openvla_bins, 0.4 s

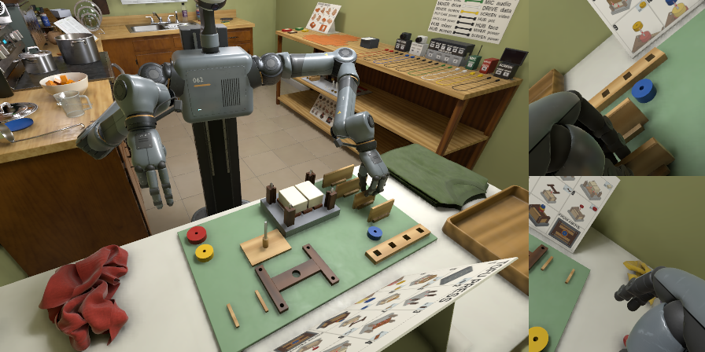R -242 24 663, 0 80 60, 31 57 -76, 96, tips 16 -12 122, 29 106 123, 6 107 124, -13 40 66. L 343 49 929, 0 80 60, -47 -53 70, 6, tips 17 -34 124, 24 -56 125, 6 -56 125, -13 -40 67. Camera 672, 0 -80 -60

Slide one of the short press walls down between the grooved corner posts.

128 128 128 128 128 128 255 128 128 128 128 128 128 128 128 128 128 128 128 128 128 128 128 128 128 0 130 116 122 127 133 125 128 133 124 128 128 125
